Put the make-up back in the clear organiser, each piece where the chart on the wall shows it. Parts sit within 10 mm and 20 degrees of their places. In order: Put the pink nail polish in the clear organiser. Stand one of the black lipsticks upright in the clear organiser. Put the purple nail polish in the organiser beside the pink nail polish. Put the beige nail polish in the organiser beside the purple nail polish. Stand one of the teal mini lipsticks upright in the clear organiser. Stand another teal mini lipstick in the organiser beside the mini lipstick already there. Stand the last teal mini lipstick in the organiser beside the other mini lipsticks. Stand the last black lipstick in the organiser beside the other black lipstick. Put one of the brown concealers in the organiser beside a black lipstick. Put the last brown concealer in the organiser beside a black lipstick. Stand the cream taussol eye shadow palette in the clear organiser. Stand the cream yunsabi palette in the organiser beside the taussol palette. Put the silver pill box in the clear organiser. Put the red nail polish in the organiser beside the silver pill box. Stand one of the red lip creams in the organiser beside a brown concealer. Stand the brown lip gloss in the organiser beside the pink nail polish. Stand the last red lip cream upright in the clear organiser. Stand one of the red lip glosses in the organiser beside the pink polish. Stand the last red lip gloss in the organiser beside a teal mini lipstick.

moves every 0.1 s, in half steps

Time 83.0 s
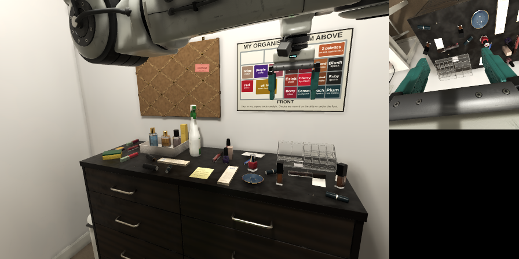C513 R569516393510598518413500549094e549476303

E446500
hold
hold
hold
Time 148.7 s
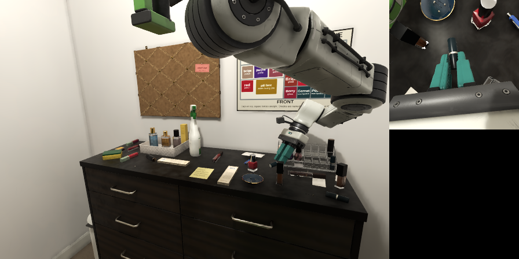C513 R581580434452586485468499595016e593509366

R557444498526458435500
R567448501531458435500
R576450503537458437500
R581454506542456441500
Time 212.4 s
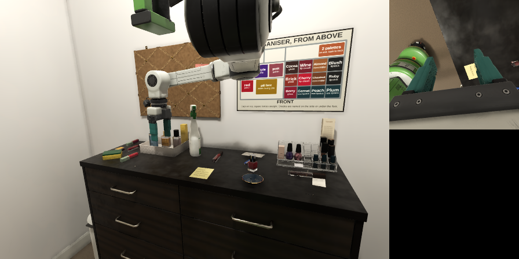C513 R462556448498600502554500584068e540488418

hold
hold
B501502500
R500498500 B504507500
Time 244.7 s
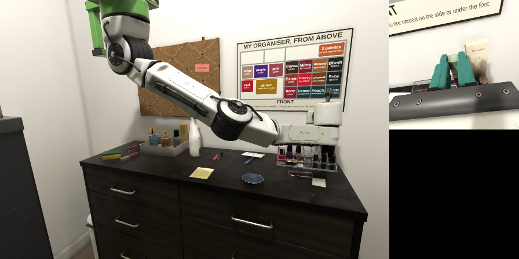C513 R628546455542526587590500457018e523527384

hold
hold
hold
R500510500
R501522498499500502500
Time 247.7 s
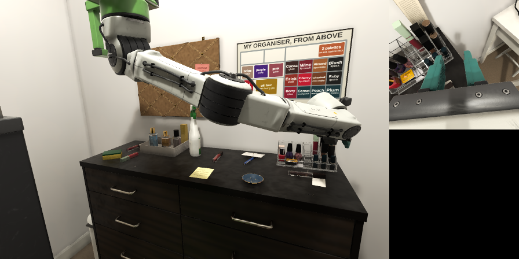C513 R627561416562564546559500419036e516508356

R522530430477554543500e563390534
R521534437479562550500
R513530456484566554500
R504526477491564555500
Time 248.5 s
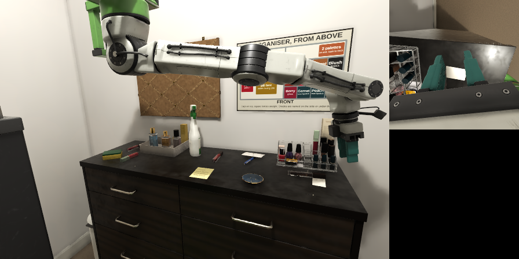C513 R625571408514599497478500403036e539492392

R441512571507530526500
R459520552504516514500
R477518528502508507500
R491508511
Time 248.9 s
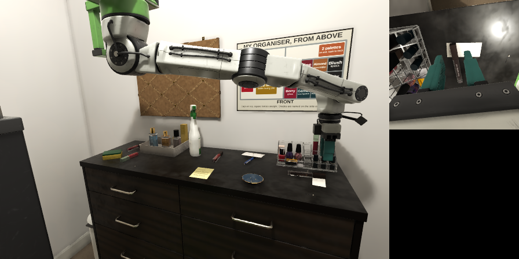C513 R616574419501600499463500407036e540493395

R497502503502500501500
R499500502
hold
R500508500
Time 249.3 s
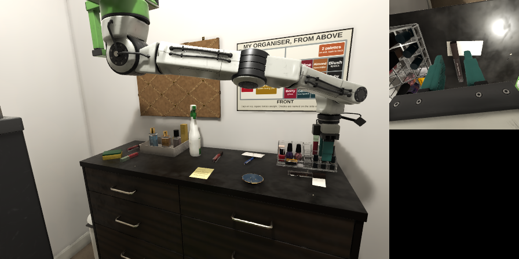C513 R616575420500600500463500407036e540494396

R500532500
R502556501
R502570501500498500500
R502568501501498498493
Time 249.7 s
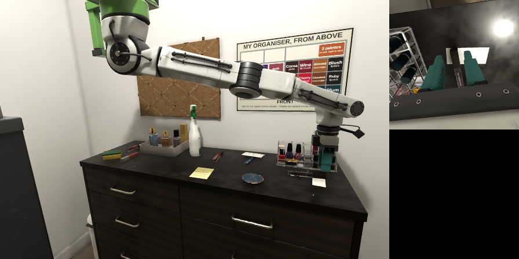C513 R616585420500600500464500407036e539501402

R500556500
R500538500500500500493
R500518500
R500506500500500500493
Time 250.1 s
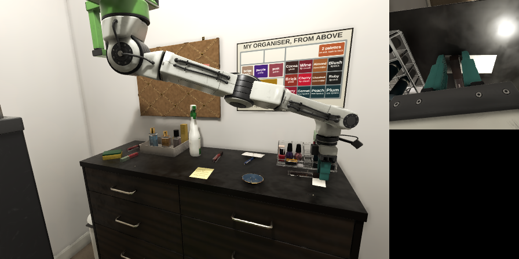C513 R616594420500600501464500407029e537510413

R501498498498500499493
hold
R500498500500500500493
R500500497500500500493
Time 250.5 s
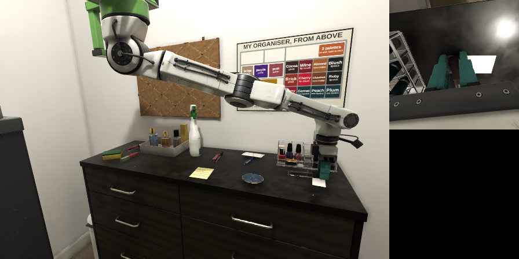C513 R616594420500600500464500407022e537509413

R500500500
R500500500500500500493
hold
hold
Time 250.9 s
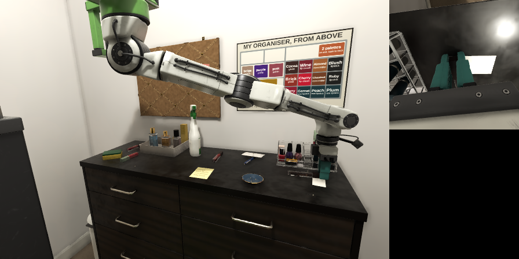C513 R616594420500600500464500407015e537510414

R502486501498496496500
R502470501498494493500
R501460498498492490500
R501460506496484483500
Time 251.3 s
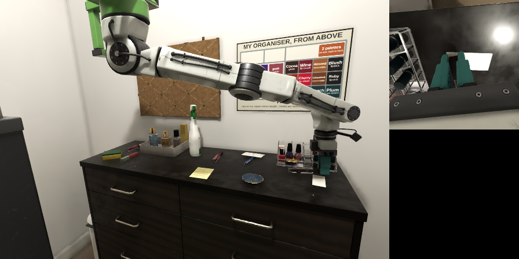C513 R616588420506600498469500405015e538503400

R504460511493474474500
R504458511493470471500
R506450521495462462500e486444429
R507438532497452451500e480438424
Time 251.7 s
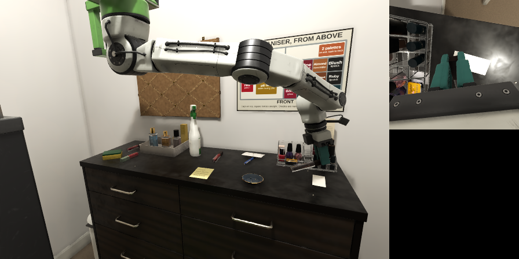C513 R618578424533595499494501400015e537490384

R508428543500446443500e476436428
R508424553507442441500e472448433
R506420562514440439500
R503416568521438440500
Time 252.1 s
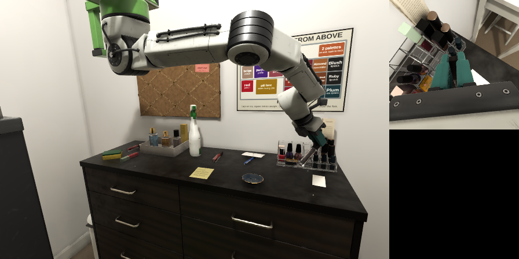C513 R619564433563575521531500405015e531479370

R505414572529438443500
R507416570535442446500
R506420568538444451500
R506426565541444456500e520498529
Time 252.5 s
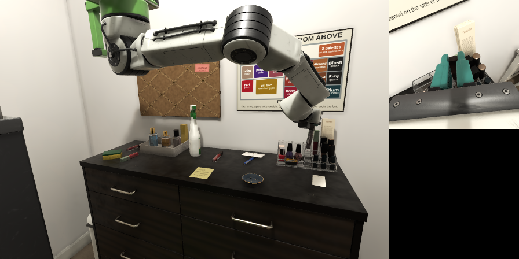C513 R620544450565533568572500431015e528479365

R507438558542448462500
R506466546539456472500
R506494531531468482500
R502520517519480490500
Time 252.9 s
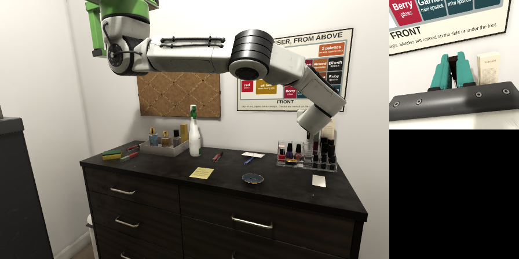C513 R621539459545503589589500455015e533488374

R501526506509490495500
R500514503
hold
hold
hold
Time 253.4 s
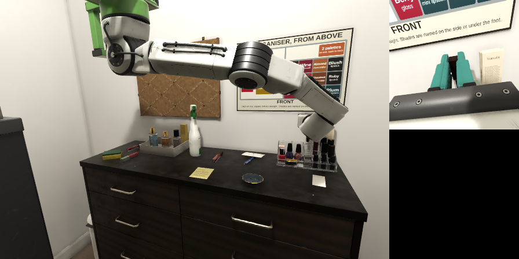C513 R621542459543500590590500457015e534493378

R501510498
R501522498
R500532500
R500536500
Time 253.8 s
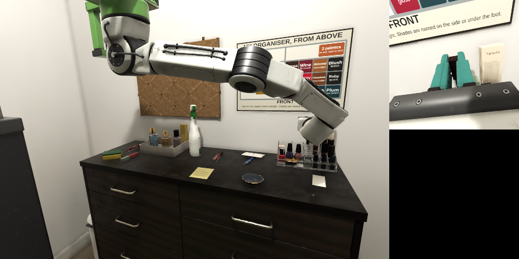C513 R621546459543500590590500457015e534496380

R500538500
R499534502
R499524502498502499500
R498514499
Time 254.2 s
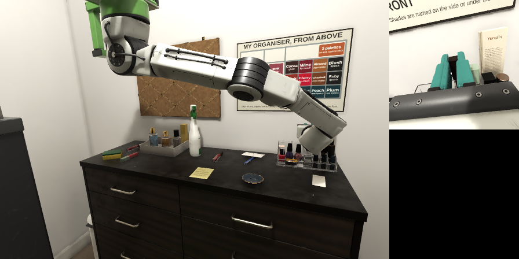C513 R621553459543500590590500457015e534501383

R500508497500500500500
R500506500500500500510
R499502502500500500505
hold
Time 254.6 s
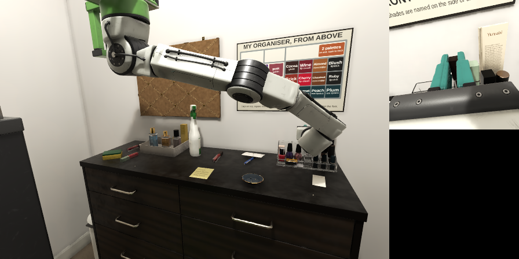C513 R621554459544500590590499456015e534502383

hold
hold
hold
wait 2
R500474500
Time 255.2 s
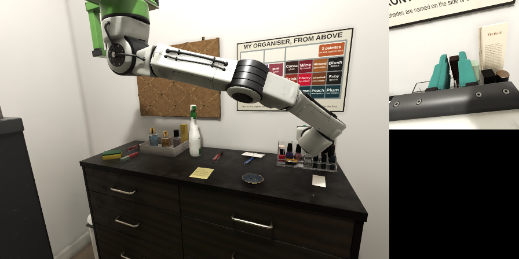C513 R621554459544500590590500456020e534502383

R500450500
R493434499497500500500
R481434505495500503519
R454438509486500507500
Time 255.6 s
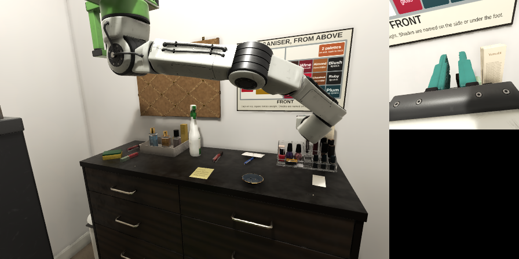C513 R619542459544502590590500456020e534491376

R425448516478502511500
R401462519473502514500
R394478521472500515500
R402492520473500514500e476430472
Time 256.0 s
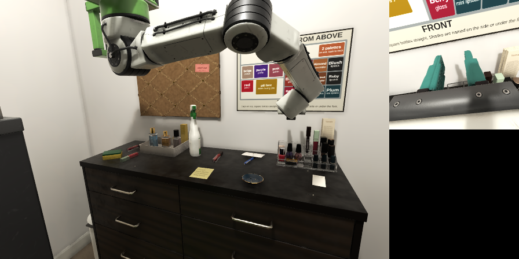C513 R604534462544520587589500455038e528470365

R422498516478500511500e479454478
R455498510489500507500e491474492
Re499488502
R499500502
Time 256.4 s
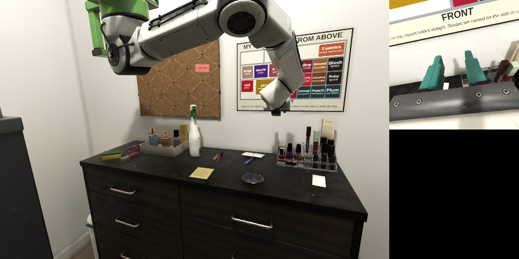C513 R590533465543533584589500454039e526464362

hold
hold
B499498500
B496493500
